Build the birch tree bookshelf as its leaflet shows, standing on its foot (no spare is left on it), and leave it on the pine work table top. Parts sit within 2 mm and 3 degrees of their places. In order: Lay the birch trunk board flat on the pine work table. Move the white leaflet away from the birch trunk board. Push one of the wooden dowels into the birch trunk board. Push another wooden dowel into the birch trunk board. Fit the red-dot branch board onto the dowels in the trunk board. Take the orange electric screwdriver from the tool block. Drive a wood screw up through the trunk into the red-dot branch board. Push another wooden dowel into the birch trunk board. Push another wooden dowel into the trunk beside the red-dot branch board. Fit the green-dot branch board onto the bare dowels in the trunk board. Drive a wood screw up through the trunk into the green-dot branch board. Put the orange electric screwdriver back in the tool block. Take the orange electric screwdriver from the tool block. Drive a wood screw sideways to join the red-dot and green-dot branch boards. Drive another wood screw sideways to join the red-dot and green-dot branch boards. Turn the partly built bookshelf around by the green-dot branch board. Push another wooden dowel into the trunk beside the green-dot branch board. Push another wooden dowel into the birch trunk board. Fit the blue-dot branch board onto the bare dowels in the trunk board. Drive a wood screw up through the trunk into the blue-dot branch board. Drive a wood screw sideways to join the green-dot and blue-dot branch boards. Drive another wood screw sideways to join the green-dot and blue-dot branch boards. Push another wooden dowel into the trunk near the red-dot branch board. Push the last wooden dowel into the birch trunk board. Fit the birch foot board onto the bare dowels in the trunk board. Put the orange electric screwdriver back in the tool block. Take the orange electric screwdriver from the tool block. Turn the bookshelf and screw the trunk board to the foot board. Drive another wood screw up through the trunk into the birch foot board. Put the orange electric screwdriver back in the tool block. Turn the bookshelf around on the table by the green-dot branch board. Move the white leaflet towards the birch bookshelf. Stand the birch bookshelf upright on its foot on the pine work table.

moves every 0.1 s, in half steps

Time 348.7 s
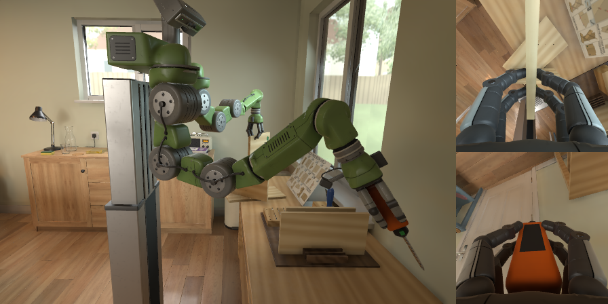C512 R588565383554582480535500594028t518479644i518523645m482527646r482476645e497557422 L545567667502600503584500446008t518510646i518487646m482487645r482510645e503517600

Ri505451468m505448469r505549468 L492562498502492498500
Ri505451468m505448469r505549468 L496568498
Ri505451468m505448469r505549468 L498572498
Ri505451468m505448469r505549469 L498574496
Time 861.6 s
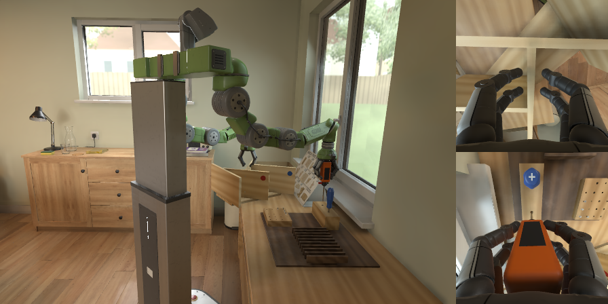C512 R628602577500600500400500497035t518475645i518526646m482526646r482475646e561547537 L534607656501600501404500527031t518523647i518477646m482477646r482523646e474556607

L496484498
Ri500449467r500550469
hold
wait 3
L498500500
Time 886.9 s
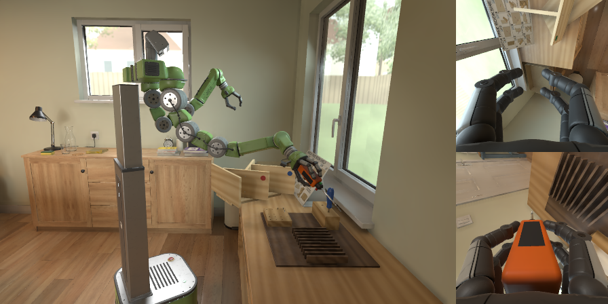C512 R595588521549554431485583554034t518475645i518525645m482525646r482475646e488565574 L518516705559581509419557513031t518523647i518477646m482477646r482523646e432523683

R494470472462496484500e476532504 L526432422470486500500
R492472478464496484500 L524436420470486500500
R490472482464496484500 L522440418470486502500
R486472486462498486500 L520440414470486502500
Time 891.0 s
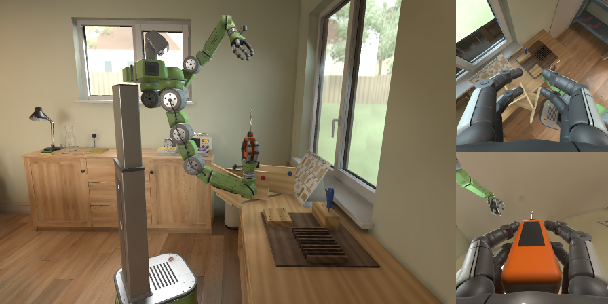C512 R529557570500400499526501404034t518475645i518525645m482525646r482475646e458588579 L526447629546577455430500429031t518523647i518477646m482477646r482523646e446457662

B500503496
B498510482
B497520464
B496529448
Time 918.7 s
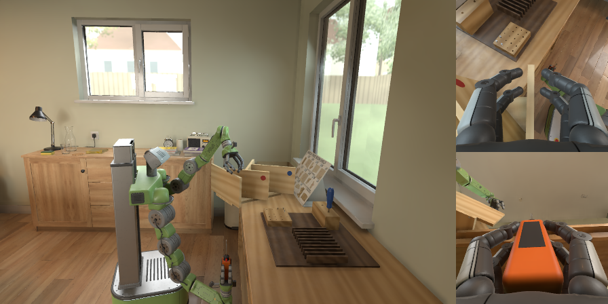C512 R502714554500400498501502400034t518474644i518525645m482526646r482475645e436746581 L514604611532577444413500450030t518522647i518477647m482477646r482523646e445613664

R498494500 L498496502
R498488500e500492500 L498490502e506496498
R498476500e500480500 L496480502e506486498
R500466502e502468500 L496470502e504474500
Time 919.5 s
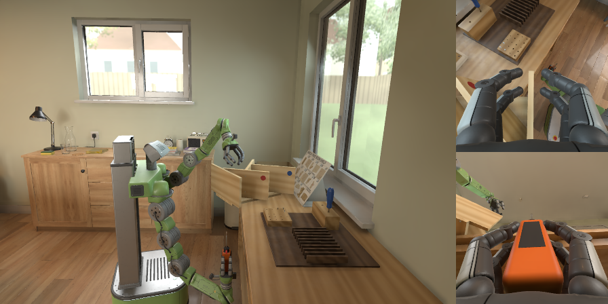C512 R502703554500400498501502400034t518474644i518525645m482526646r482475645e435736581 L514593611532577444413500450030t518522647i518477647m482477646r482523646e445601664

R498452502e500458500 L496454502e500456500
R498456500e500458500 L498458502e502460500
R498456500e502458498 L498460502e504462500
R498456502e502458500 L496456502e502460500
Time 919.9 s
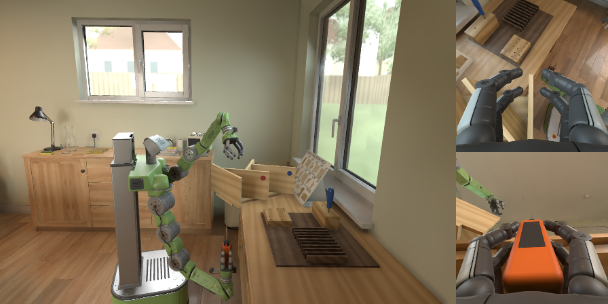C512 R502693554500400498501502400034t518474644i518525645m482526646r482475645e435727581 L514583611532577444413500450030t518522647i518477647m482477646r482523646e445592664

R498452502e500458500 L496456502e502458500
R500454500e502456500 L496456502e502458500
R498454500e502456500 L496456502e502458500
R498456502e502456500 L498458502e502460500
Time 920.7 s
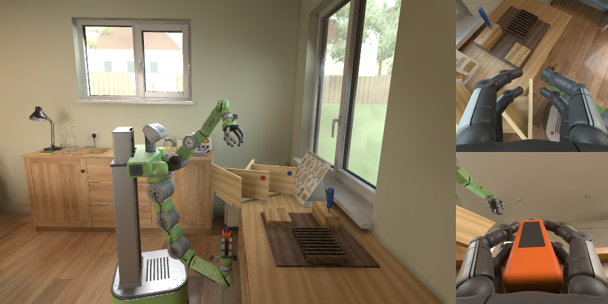C512 R502676554500400498501502400034t518474644i518525645m482526646r482475645e435709581 L514565611532577444413500450030t518522647i518477647m482477646r482523646e444574664

R500454502e502456500 L496458502e502460500
R500454500e502458500 L496458502e502460500
R498456500e502458500 L496460502e502462500
R498456502e500458500 L496458502e502460500
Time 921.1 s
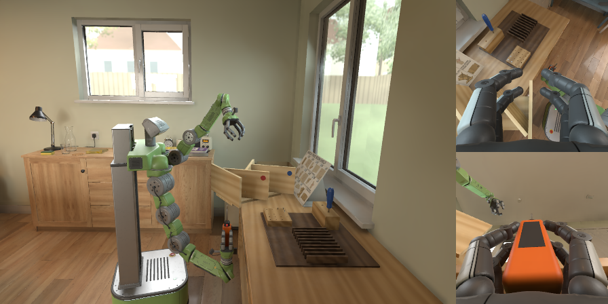C512 R502666554500400498501502400034t518474644i518525645m482526646r482475645e435700581 L514556611532577444413500450030t518522647i518477647m482477646r482523646e444565664

R498456502e502458500 L496460502e502462500
R498456500e502458500 L496458502e502462500
R498460500e504458498 L496462502e504468500
R498468502e506458498 L496472502e506478498
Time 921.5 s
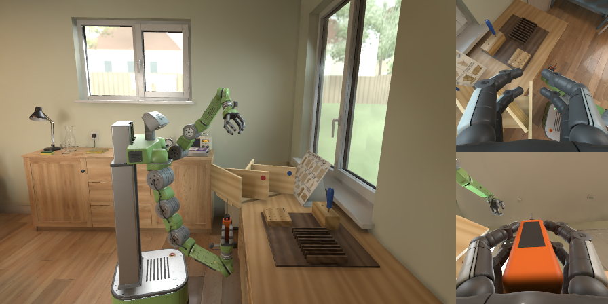C512 R502658554500400498501502400034t518474644i518525645m482526646r482475645e435691581 L514547611532577444413500450030t518522647i518477647m482477646r482523646e445557664

R498478502e506472498 L496484502e506488498
Ri501451469m501449468r501550468
hold
hold
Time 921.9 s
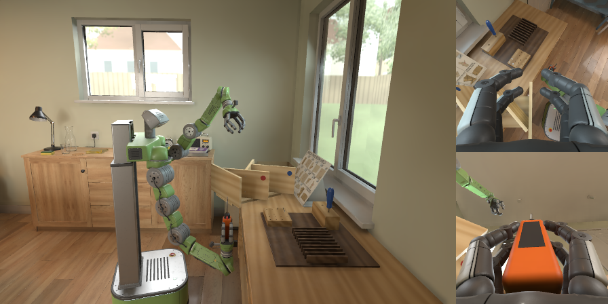C512 R502656554500400498501502400034t518474644i518525645m482526646r482475645e436688581 L514546611532577444413500450030t518522647i518477647m482477646r482523646e445556664

hold
hold
L496496502
R498490500e502494500 L496492502e502492500
R498480500e502484500 L496484502e502484500
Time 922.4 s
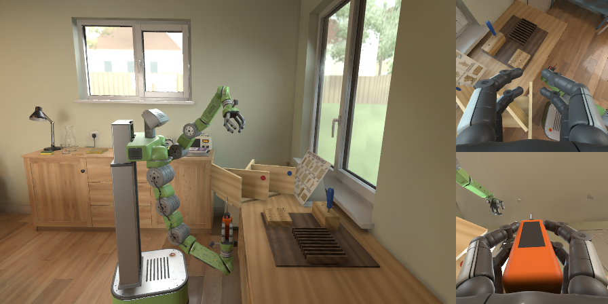C512 R502656554500400498501502400034t518474644i518525645m482526646r482475645e436687581 L514545610532577444413500450030t518522647i518477647m482477646r482523646e445555664

R498470502e502472500 L496472504e502476500
R498460502e502464500 L496462504e502466500
R498452502e500460500 L496454502e500454500
R498444502e496460502 L496448502e498444502
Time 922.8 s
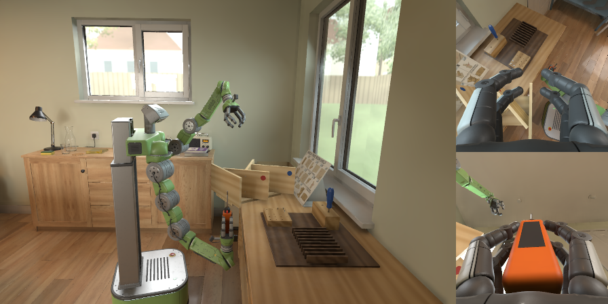C512 R502647554500400498501502400034t518474644i518525645m482526646r482475645e436681581 L514537611532577444413500450030t518522647i518477647m482477646r482523646e445548664

R498446502e496460502 L496448502e498446502
R498452500e500458500 L496454502e500456500
R498456500e502458500 L496458502e502460500
R498456502e502458500 L496460502e504464500
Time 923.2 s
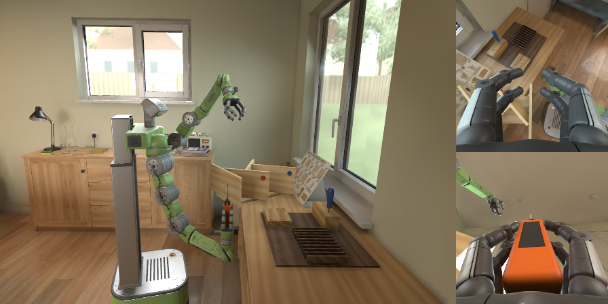C512 R502638554500400498501502400034t518474644i518525645m482526646r482475645e435672581 L514528611532577444413500450030t518522647i518477647m482477646r482523646e444537664

R498454502e500458500 L496458502e502462500
R496456502e502458500 L496460502e502462500
R496454500e502458500 L494456502e502458500
R498456500e502458500 L494458502e502460500
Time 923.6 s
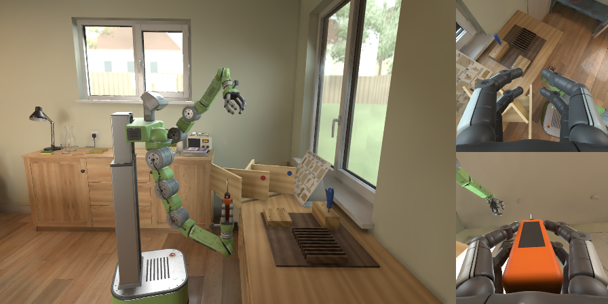C512 R502629554500400498501502400034t518474644i518525645m482526646r482475645e435663581 L514519611532577444413500450030t518522647i518477647m482477646r482523646e445529664

R498456502e504458498 L494458502e502462500
R498454502e502458500 L496460502e502460500
R498454502e502458500 L496458504e502460500
R498454502e502458500 L496456504e502458500
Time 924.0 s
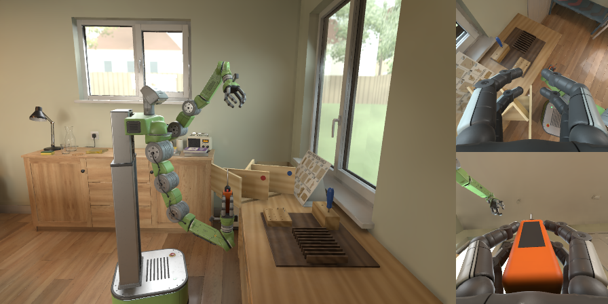C512 R502621554500400498501502400034t518474644i518525645m482526646r482475645e435655581 L514511611532577444413500450030t518522647i518477647m482477646r482523646e445520664

R498454502e502458500 L496456502e502456500
R498454500e502458500 L496456502e502458500
R496454500e502458500 L494458502e502460500
R496456502e502456500 L494460504e502462500
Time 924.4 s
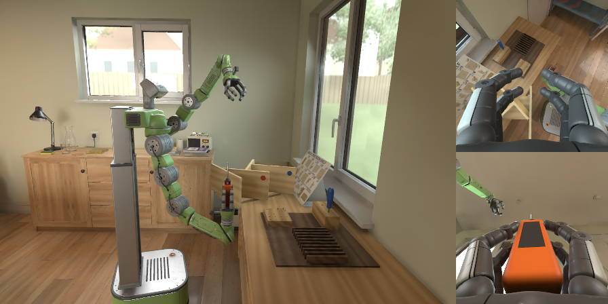C512 R502611554500400498501502400034t518474644i518525645m482526646r482475645e435646581 L514501611532577444413500450030t518522647i518477647m482477646r482523646e444511664

R498454502e502456500 L496458502e502460500
R498456502i501451469m501449469r501550468e502458500 L496458502e504460500
R498454502e502458500 L496458502e502460500
R498456502e502458500 L494460504e502462500
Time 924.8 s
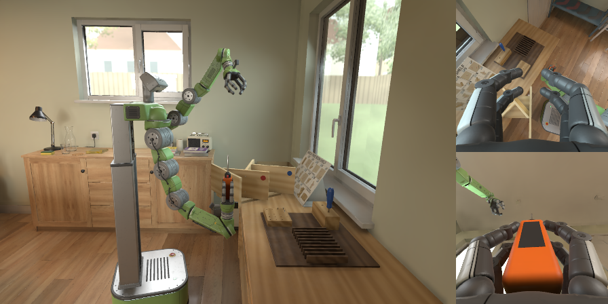C512 R502603554500400498501502400034t518474644i518525645m482526646r482475645e435637581 L514493610532577444413500450030t518522647i518477647m482477646r482523646e445502664

R498460502e506458498 L494464504e504468500
R496472502e508460496 L496474504e508480498
R498482500e506474498 L496486502
R498490500e504490498 L496494502
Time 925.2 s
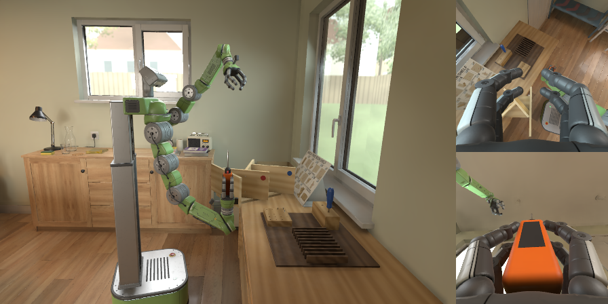C512 R502598554500400498501502400034t518474644i518525645m482526646r482475645e436630581 L514488611532577444413500450030t518522647i518477647m482477646r482523646e445498664

hold
hold
hold
R506478484510500500500
R516460462520500500500
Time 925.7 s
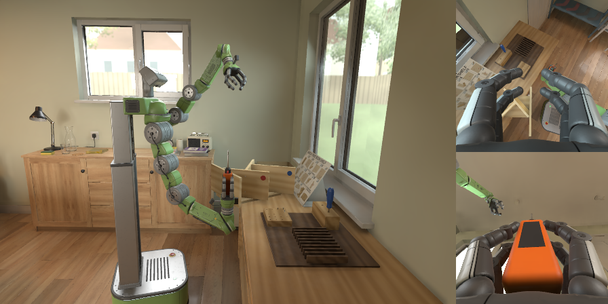C512 R503597552500400496501504400034t518474644i518525645m482526646r482475645e436630581 L514488611532577444413500450030t518522647i518477647m482477646r482523646e445497664

R524444446528500500500
R528438434534502502500
R530436428538502502500i501450469m501449468r501550467
R532440428540502502500i501450469m501449468r501550467
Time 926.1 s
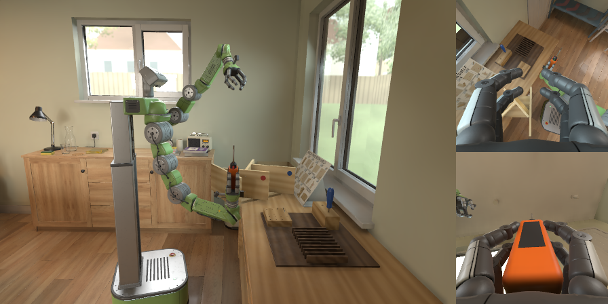C512 R509586538500404473500527404034t518474644i518525645m482526646r482476645e438628581 L514488610532577444413500450030t518522647i518477647m482477646r482523646e445497664

R532446428540500502500i501451469m501449468r501550467
R530450428540500504500i501450469m501449468r501550467
R530456428540500504500i501450469m501449468r501550467
R530460430540500502500i501451469m501449468r501550467
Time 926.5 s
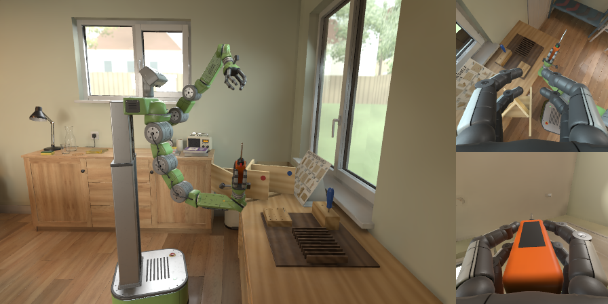C512 R516576522502415447499553415034t518475644i518525645m482526646r482476645e442626580 L514488611532577444413500450030t518522647i518477647m482477646r482523646e445497664

R530466432540502502500i501450469m501449468r501550467
R528470432540502502500i501450469m501449469r501550467
R528476436540500504500
R528480438540500504500i501450469m501449468r501550467
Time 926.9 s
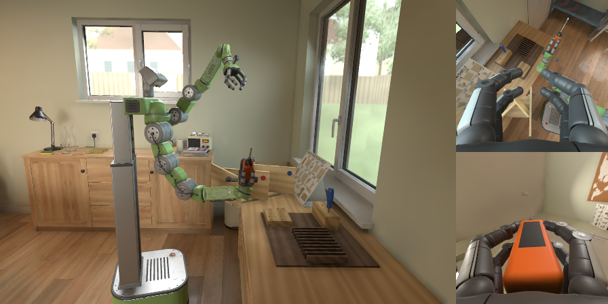C512 R522572509502430428497572430034t518475644i518525645m482526646r482476645e448621578 L514488610532577444413500450030t518522647i518477647m482477646r482523646e445497664

R530482444540500502500i501450469m501449468r501550467
R530486448540500502500i501450469m501449469r501550468
R530492456540500502500i501450469m501449469r501550468
R528496462542500502500i501450469m501449469r501550468
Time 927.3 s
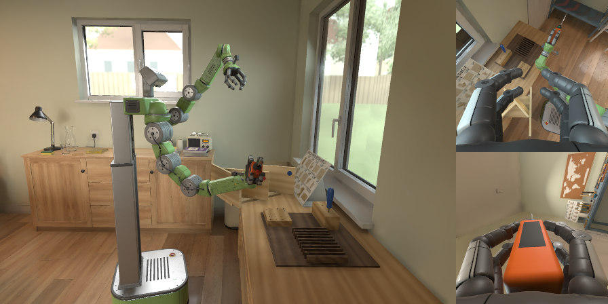C512 R530570495503456410496590456034t518475644i518525645m482526646r482476645e456615575 L514488610532577444413500450030t518522647i518477647m482477646r482523646e445497664

R528500470542500504500i501450469m501449469r501550468
R528502478540500504500i501450469m501449468r501550467
R530506488540500502500i501450469m501449469r501550468
R530508498540500502500i501450469m501449469r501550468
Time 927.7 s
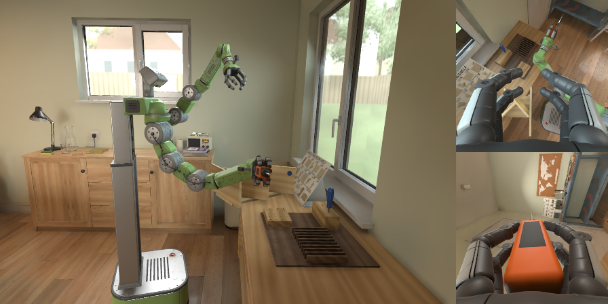C512 R537573490503484401493598483034t518475644i518525645m482526646r482476645e464607574 L514488610532577444413500450030t518522647i518477647m482477646r482523646e445497664

R530512508540500502500i501450469m501449469r501550468e540462496
R528512516540500502500i501450468m501449468r501550467e540460498
R530514526540500502500i501450468m501449468r501550467e538456502
R528516532538500502500t501535484i501450469m501449469r501550468e534456504
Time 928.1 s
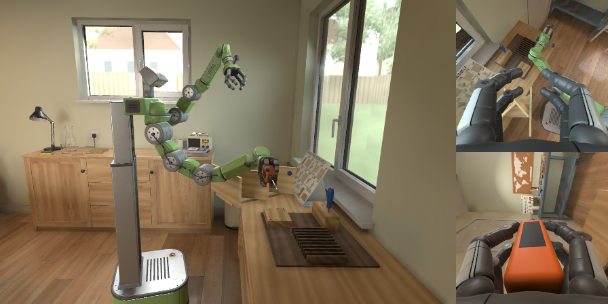C512 R544577493503512401491599512034t518475644i518525645m482526646r482476645e472599574 L514488610532577444413500450030t518522647i518477647m482477646r482523646e445497664

R516510524524500502500i501450469m501449469r501550468e522472502
Ri501450469m501449469r501550468e510488500
Rt500535483i501450468m501449468r501550467
Ri501450468m501449468r501550467
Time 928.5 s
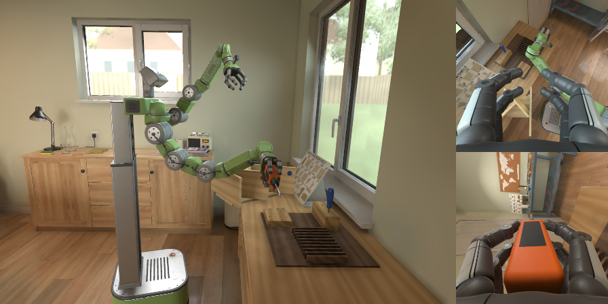C512 R546580496503522403490597522034t519475645i518526645m482526646r482476645e475596574 L514488611532577444413500450030t518522647i518477647m482477646r482523646e445497664

Ri501450468m501449468r501550467
Ri501450468m501449468r501550467
Ri501450468m502449468r501550467
R496494502i502450468m502449468r501550467
Ri502450468m502449468r502550467
Ri502450468m502449468r502550467
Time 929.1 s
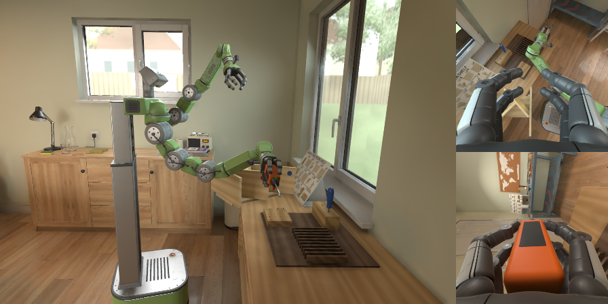C512 R546579495503522403490597522034t518475645i518526645m482526646r482476645e475596574 L514488610532577444413500450030t518522647i518477647m482477646r482523646e445497664

Ri502450468m502449468r502550467
Ri502450468m502449468r502550467
R504502516510500500500i502450468m502449468r502550467
R516512536524500500500i502450468m502449468r502550467
R526520556534500502500i502450468m502449468r502550467
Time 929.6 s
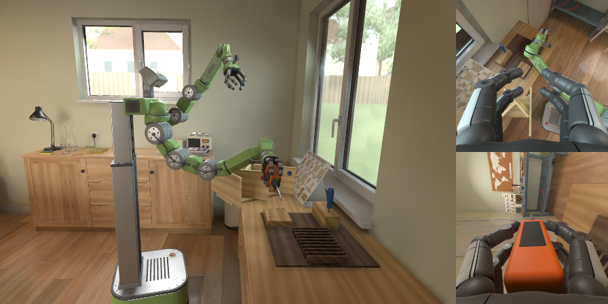C512 R548581499503530405490595529034t518475645i518526645m482526646r482476645e477594575 L514488610532577444413500450030t518522647i518477647m482477646r482523646e445497664

R528524566538500502500i502450468m502449468r502550467
R530526574540498502500i502450468m502449468r502550467
R528526578540498502500i502450468m502449468r502550467
R526526582540500502500i502450468m502449468r502550467
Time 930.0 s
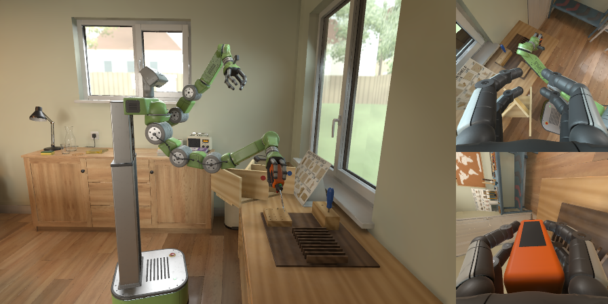C512 R555589516503557418488581557034t518475645i518526645m482526646r482476645e482585578 L514488611532577444413500450030t518522647i518477647m482477646r482523646e445497664

R524526586540500502500i502450468m502449468r502550467
R524526590540500502500i502450468m502449468r502550467
R524524594542500502500i502450468m502449468r502550467
R524524596542498502500i502450468m502449468r502550467
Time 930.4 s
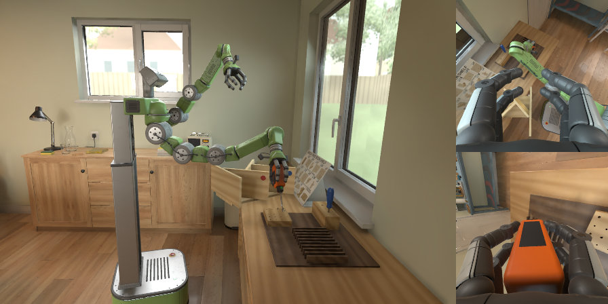C512 R561596535502578438486562577034t518475645i518526645m482526646r482476645e487576582 L514488611532577444413500450030t518522647i518477647m482477646r482523646e445497664

R522524596540498502500i502450468m502449468r502550467
R520522596540500502500i502450468m502449469r502550467
R518518596540500502500i502450468m502449469r502550467
R516516596542498500500i502450468m502449469r502550467e516460508
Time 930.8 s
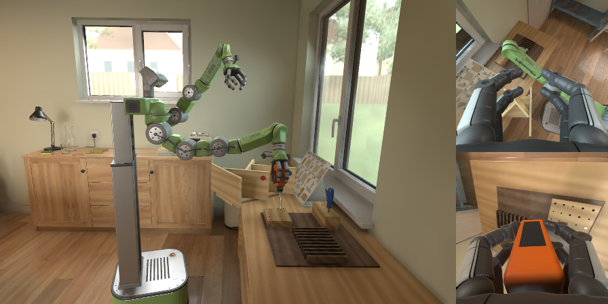C512 R565602556501592461484538591034t518475645i518526645m482526646r482476645e490565585 L514488611532577444413500450030t518522647i518477647m482477646r482523646e445497664

R514514596542498500500i502450468m502449469r502550468
R514510594540498500500i502450468m502449469r502550468
R514506592540500500500i502449467m502449468r502550467
R512506580534500500500i502449467m502449468r502550467
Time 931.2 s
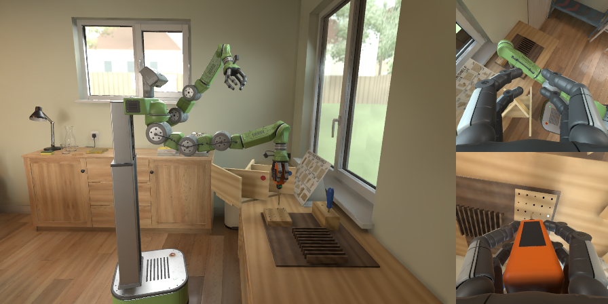C512 R569606576500599488483511598034t518475645i518525645m482526646r482476645e492558587 L514488611532577444413500450030t518522647i518477647m482477646r482523646e445497664

R508510562528500500500i502450467m502449468r502550467
R502516540518500500500i502450468m502449469r502550467
R498520520510500500500i502450467m502449468r502550467
R496520508i502449467m502449469r502550467
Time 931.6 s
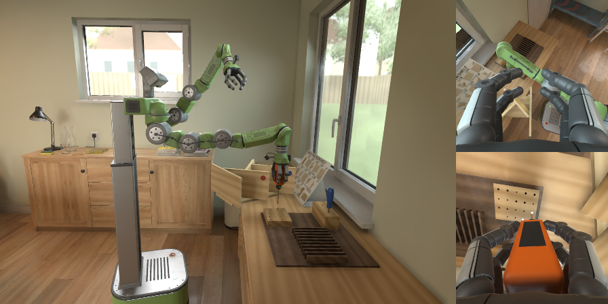C512 R570609583499600499483501599034t518475645i518525645m482526646r482476645e494555587 L514488611532577444413500450030t518522647i518477647m482477646r482523646e445497664

R494514502i502449467m502449469r502550467
R494506500500500498500i502449467m503449469r502550467
Rt499535483i502450467m503449468r502550467
Ri502450467m503449469r502550467
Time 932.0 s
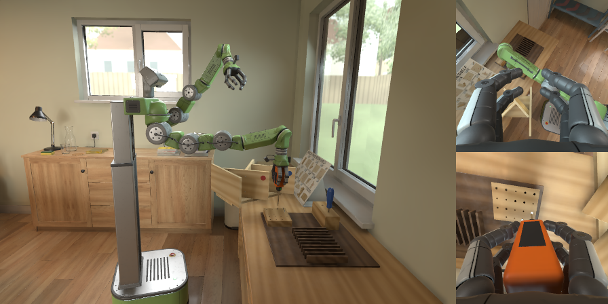C512 R571612583500600499483500599034t518475645i518525645m482526646r482476645e493557587 L514488611532577444413500450030t518522647i518477647m482477646r482523646e445497664

Ri503450467m503449469r503550467
Ri503450467m503449468r503550467
Ri503450467m503449468r503550467
Ri503450467m503449468r503550467
R490496502i502450467m503449468r503550467
Ri502450467m503449468r502550467
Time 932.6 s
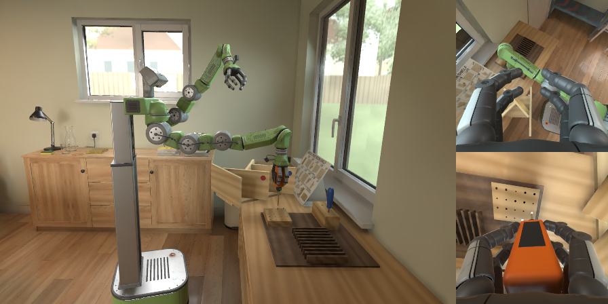C512 R571612583500600500483500599034t517475645i518525645m482526646r482476645e493558587 L514488610532577444413500450030t518522647i518477647m482477646r482523646e445497664

Ri502450467m503449468r502550467
R494494502i502450467m503449468r502550467
Ri502450467m503449468r502550467
Ri502450467m503449468r502550467
R494498502i502450467m503449468r502550467
R496500502i502450467m503449468r502550467
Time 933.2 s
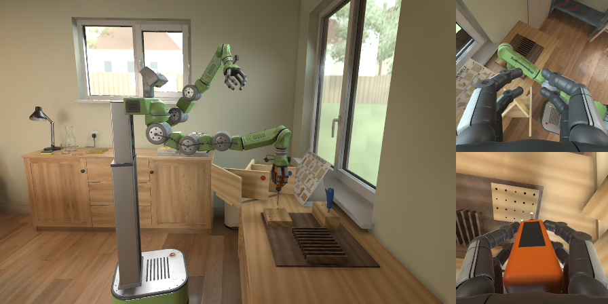C512 R570612583500600500483500599034t517475645i518525645m482526646r482476645e493558587 L514488611532577444413500450030t518522647i518477647m482477646r482523646e445497664

R496502504i502450467m502449468r502550467
R496502504i502450467m502449468r502550467
R496502504i502450467m502449468r502550467
R496498502i502450467m502449468r502550467
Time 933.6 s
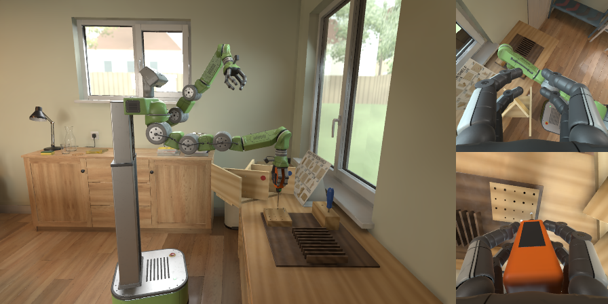C512 R571614584500600500483500599034t517475645i518525645m482526646r482476645e493559587 L514488611532577444413500450030t518522647i518477647m482477646r482523646e445497664

Ri502450467m502449469r502550467
Ri502450467m502449469r502550467
R494498502t501535483i502450467m502449469r502550467
R494500502i502450467m502449468r502550467
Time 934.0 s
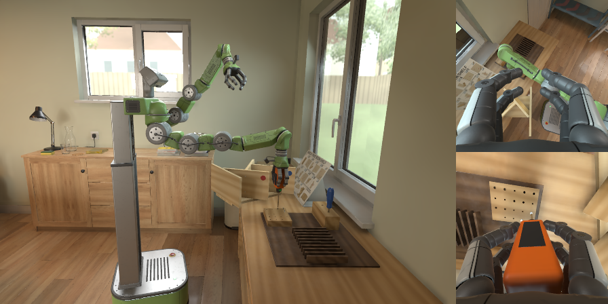C512 R571614584500600500483500599034t517475645i518525645m482526646r482476645e494558587 L514488610532577444413500450030t518522647i518477647m482477646r482523646e445497664

R494502502i502450467m502449469r502550467
R494502502i502450467m502449469r502550467
R492502502i502450467m502449469r502550467
R492504502i502450467m502449469r502550467
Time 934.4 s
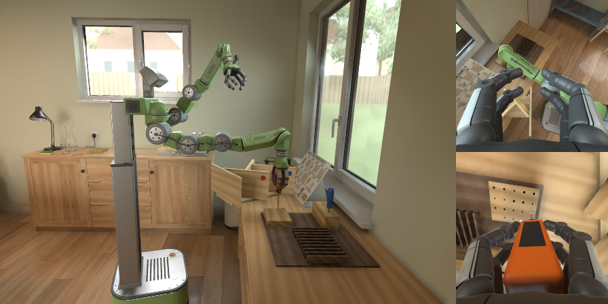C512 R571615584500600499483501599034t518475645i518525645m482526646r482476645e493559587 L514488611532577444413500450030t518522647i518477647m482477646r482523646e445497664

R494506500i502450467m502449469r502550467
R494508500i502450467m502449469r502550467
R494510502i502449467m502449469r502550467
R494510502i502449467m503449469r502550467
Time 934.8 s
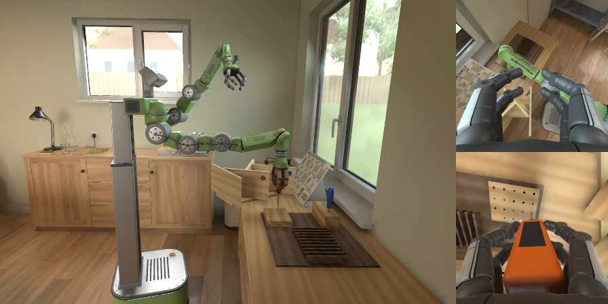C512 R571615584500600499483501599034t518475645i518525645m482526646r482476645e493560587 L514488611532577444413500450030t518522647i518477647m482477646r482523646e445497664

Ri502449467m503449469r502550467
Ri502450467m503449469r502550467
Ri502450467m503449469r502550467
Ri502450467m503449469r502550467
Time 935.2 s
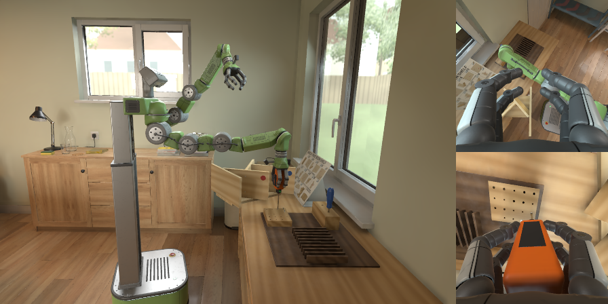C512 R571615584500600499483501598034t518475645i518525645m482526646r482476645e493560587 L514488611532577444413500450030t518522647i518477647m482477646r482523646e445497664

Ri502450467m503449469r503550467
Ri502450467m503449469r503550467
R494504502i503450467m503449469r503550467
R494500502i503450467m503449469r503550467
